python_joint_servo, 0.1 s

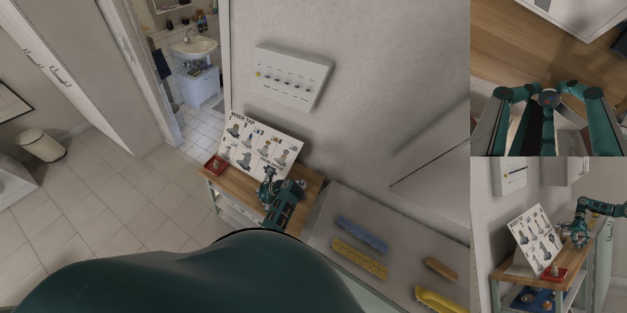R joints 10 9 93 40 -95 103, 448 10 917, 0 0 -100, -28 -96 0, 33, tips 0 -23 152, 22 13 152, -22 13 152. Torso joints 825. Base. Camera 99 29 1712, 55 23 -80, 39 -92 0
arm.servo_j([0.167, 0.160, 1.616, 0.699, -1.651, 1.795])
arm.gripper.move(0.033)
arm.move_thumb(0.000, -0.023, 0.152)
arm.move_index(0.022, 0.013, 0.152)
arm.move_middle(-0.022, 0.013, 0.152)
torso.move(0.825)
base.move(0.000, 0.000, 0.000)

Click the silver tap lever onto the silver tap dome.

arm.servo_j([0.169, 0.159, 1.725, 0.678, -1.658, 1.960])
arm.gripper.move(0.018)
arm.move_thumb(0.000, 0.006, 0.136)
arm.move_index(-0.014, -0.008, 0.127)
arm.move_middle(0.012, -0.007, 0.128)
